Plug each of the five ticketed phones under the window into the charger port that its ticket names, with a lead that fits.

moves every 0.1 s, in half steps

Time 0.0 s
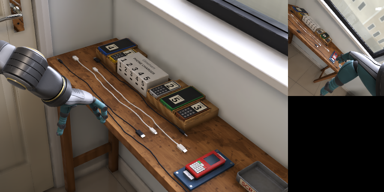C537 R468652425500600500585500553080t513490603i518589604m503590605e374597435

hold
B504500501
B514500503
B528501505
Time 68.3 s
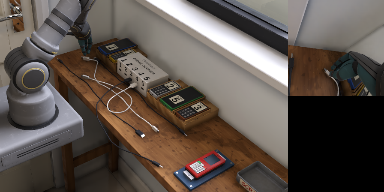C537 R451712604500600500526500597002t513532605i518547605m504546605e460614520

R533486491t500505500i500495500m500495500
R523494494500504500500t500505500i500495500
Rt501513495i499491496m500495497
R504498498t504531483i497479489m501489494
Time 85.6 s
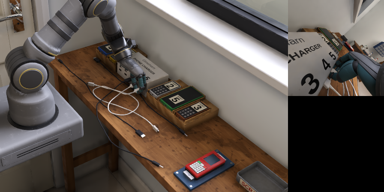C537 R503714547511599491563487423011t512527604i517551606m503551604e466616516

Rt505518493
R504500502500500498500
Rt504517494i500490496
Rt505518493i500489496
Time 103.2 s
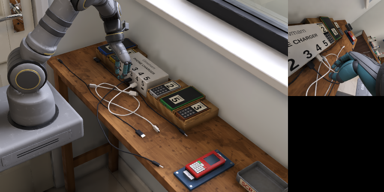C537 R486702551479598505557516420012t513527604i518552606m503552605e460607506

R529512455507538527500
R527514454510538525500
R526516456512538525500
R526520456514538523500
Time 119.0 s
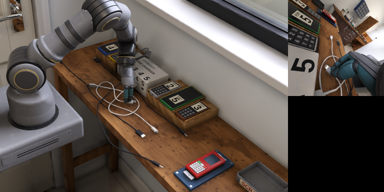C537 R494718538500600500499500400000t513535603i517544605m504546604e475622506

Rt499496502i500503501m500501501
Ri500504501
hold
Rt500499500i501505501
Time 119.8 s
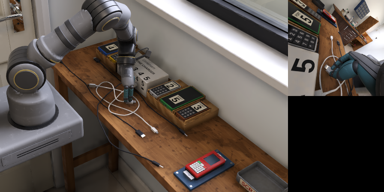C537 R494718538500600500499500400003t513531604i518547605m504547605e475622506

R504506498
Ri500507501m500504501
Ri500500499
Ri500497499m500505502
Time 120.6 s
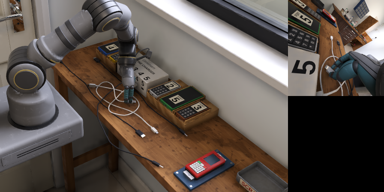C537 R495718538500600500498500400008t513529605i518551606m503549604e475622506

R500506500i500499499
Ri500499499m500506503
Rm500506504
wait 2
R500506498m500507504
R500508496
hold
R500510496m500508504
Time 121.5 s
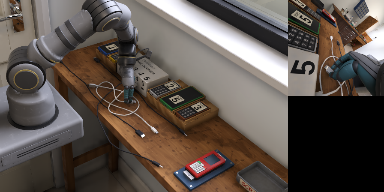C537 R494718538500600500498500400007t513529605i518550605m504548604e475622506

hold
R502512498t500498500i500502500m499512504
hold
R502514500m499514505
R502514500m499514506
R500516502m499515506
Rm499516506
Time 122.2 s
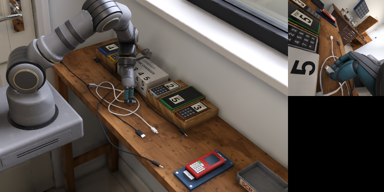C537 R495718538500600500498500400010t512527605i518551605m503548603e475622506

Rm500517506
hold
R502516500m500517507
R502516500m499518508
Ri500500501
Rm499519508
Rm499520508
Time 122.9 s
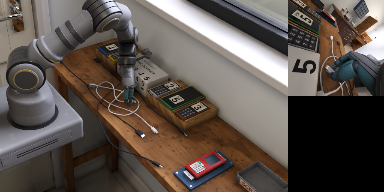C537 R495718538500600500498500400011t512527605i518552606m504550604e475622506

hold
Rm499521508
R500516498
R502512498
R502508498t500498500i499501499m499523507
R500506496m499524506
Rt500499500i500501500
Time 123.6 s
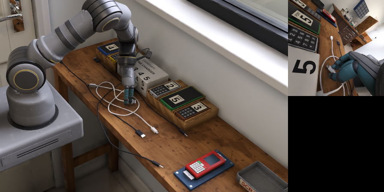C537 R495719538500600500498500400021t512526605i517553605m503566610e475622506

R500500496m500495498
R500502496i501500500m501488497
Rm501486496
R500504498m500491497
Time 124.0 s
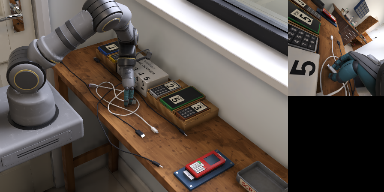C537 R495719537500600500498500400018t512525605i518553605m503559607e475622506

R500504500m500495498
R500506500m500497499
R502506502
hold
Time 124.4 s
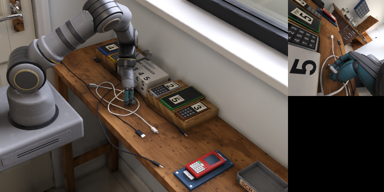C537 R495720537500600500498500400015t512525605i518553605m503554605e475622506

hold
hold
R500504500
Rt501499500
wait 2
R500500500i499500500
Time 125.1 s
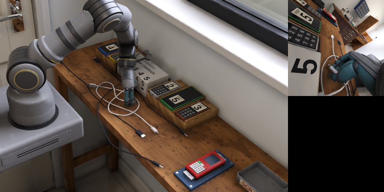C537 R495720538500600500498500400015t512526604i518553605m503553605e475623506

R500496498
R500488498t501498500
R500482498t500499500
R500478498
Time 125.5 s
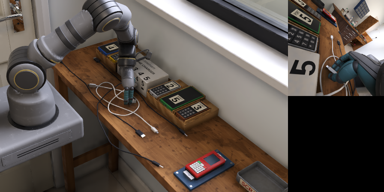C537 R495718537500600500498500400016t513525604i517553605m503553605e475622506

R502478498t500502500i500498500m500497500
R502482498t500504500i501496500m500495500
R502486500t500504500i501496500m500495500
R500490500t500504500i500496500m500496500
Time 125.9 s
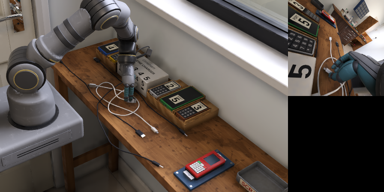C537 R495715537500600500498500400009t513528604i518550605m503549605e474620505

R500492498t500504500i500497500
Rt501512496i499492497m500496498
Rt500501500i500499500m500499500
Rt501509497i500494498m500497499
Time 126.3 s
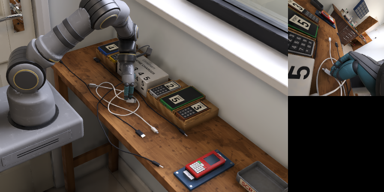C537 R495714537500600500498500400000t513535603i517545604m503546604e473619505

Rt502521489i499486493m500493496
Rt500501500i500499500m500500499
Rt500494503i500503502m500504502
Ri499503501
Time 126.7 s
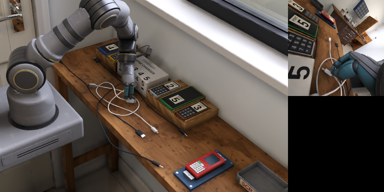C537 R495714537500600500498500400000t513536603i518545605m503545604e473619505

hold
R502500502500494500500
R501502506500484500500t500499500
R501506508500480502500
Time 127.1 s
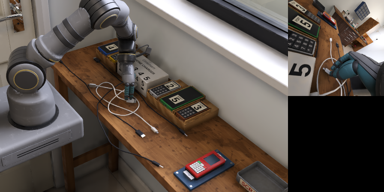C537 R495715537500600500501500400002t513532605i518547605m503547605e473619505

R499508506500484502500
R500510504
R498510504
R498510504
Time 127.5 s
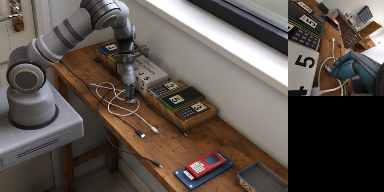C537 R494716538499600500508500400003t513531605i518547605m503547605e473620506

R500510504
R502508502
R502508502
R502508502
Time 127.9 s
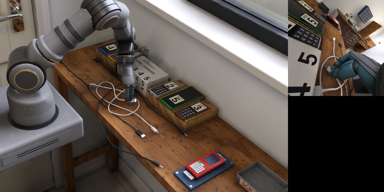C537 R494717539499600500508500400004t513530605i518547605m503547605e474621507

hold
hold
R500506500t500502499
Rt500503499i500502501
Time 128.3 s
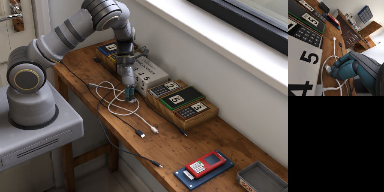C537 R494718539500600500508500400001t513531604i518545604m503546605e474621507

Rt500501499m500502501
Rm500503501
Rt500499500i500504501
R502504500500500500500
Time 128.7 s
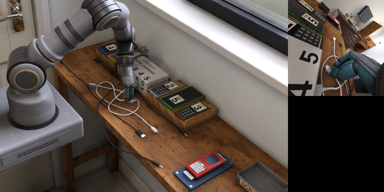C537 R494718539500600500508500400002t513532604i518545605m504547605e474621507

Ri500504502
R502504498i500504502
R502504498500504500500i500505502
R504504496500508500500t500497500i500508501m500505501
R504504496500510500500i500509501
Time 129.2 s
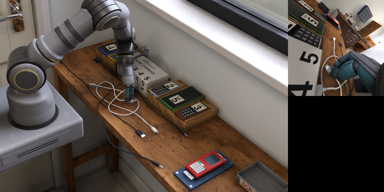C537 R494718539500600500507500400003t513531604i517546605m503548605e474621507

Ri500510501m500505501
R502506498
Ri500498500m500499500
R500502500t501506499i500492498m500496499
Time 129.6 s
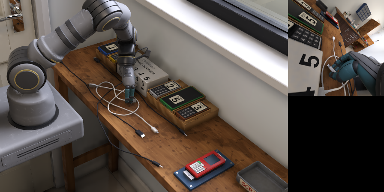C537 R495718539500600500504500400012t513529604i517555606m503553606e475622507

hold
Rt500506498i500494498
Rt500506498i500495499m500497499
Rt500507497i500495498
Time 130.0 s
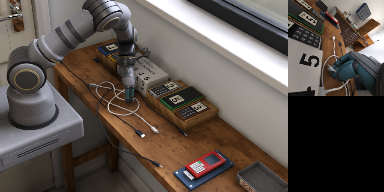C537 R495719539500600500504500400006t513531604i518550605m503550605e475622507

Rt501508498i500494498m500496498
Rt501509497i499493497
Rt501510497
Rt500505498i500496499m500498499
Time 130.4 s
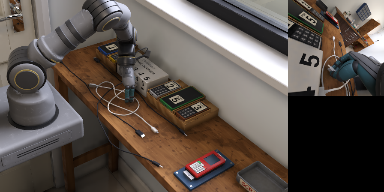C537 R495719539500600500504500400004t513532603i517549605m503549605e475622507

Rt500499500i501500500m500500501
Ri501501500m500501500
Rt500498500i500502500m500502500
Rt500499500
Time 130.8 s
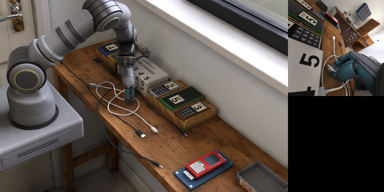C537 R495719539500600500504500400008t513530604i518551605m503551605e475622507

hold
hold
hold
R500496498
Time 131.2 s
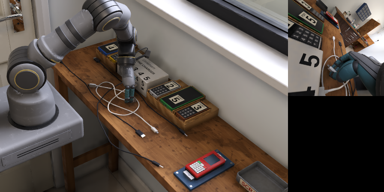C537 R495719539500600500504500400009t513530604i518551605m503552605e475622507

R500490498
R500484498
R500480498
R498480498
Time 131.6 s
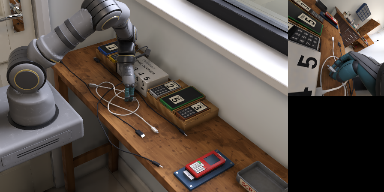C537 R495717539500600500504500400009t513529604i518552605m503552605e474621507

R498482498
R498486500t500502501i500496500m500495500e499496492
hold
Rt501507498i500495499m500497499
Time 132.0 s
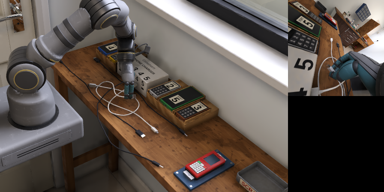C537 R494714539500600500504500400007t513529605i518550605m503549606e473620506

Rt503527486i499484492m501492495
Rt506539473i498475485m501487492
Rt505534478i498476487
Rt506536474i497473483m501485491
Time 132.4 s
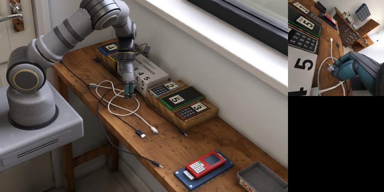C537 R494714539500600500504500400002t513534603i518549605m503549605e474620505

Ri498472483m501484491
Rt506533477i498474484m502486492
Rt505530480i498476486m503487493
Rt504528483i499478488m502488494
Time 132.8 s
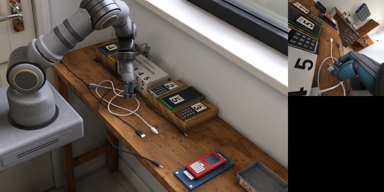C537 R494714539500600500504500400001t513534603i518549605m501549605e474620505

Rt504526485i498479489m503489494
Ri499480489
Rt504526486i499480490m501489494
hold
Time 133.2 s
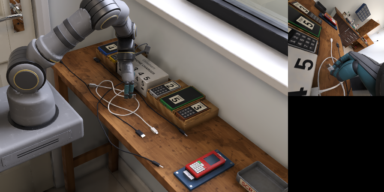C537 R494714539500600500504500400002t513534603i517549605m503549605e474620505

R500504500492500499500t504527485i499479489
R500510502484500498500
R500516502476498500500t504528484i499478489
R502518504472498499500
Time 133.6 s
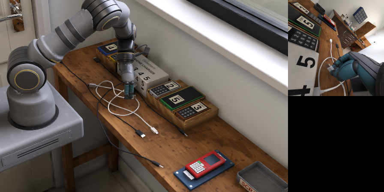C537 R494715539500600493504493400002t513534603i518549605m504549605e474623509

R500518502470500499500t504529483i498478488m500488493
R500516504470500499500
R500512502476500498500
R500508502482500498500t503523488i499482491m502491496
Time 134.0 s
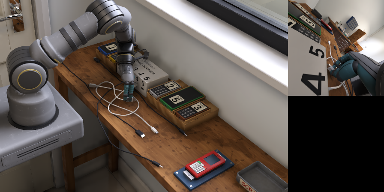C537 R494718539501597477504477403002t513534603i518549605m502548604e476629516

R500504500490500499500t501508497i499494498m501497499
Rt500499500i499501500m500501500
Rt500499500i499501500
Rt500499500i500502500m500502500
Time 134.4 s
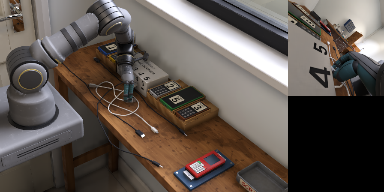C537 R494718539501596473504473404005t513532603i517551605m502550605e476631518

Rt500498500i500502500m500502500
Rt500493500i500506500m500506500
Rt500491501i500506500m500506500
Ri500503500m501504500
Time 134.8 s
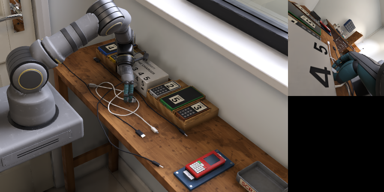C537 R494719539501596473504473404016t513526603i518556605m502555605e476631518

hold
hold
R502498500508500501500
R502498500516500502500t500498500
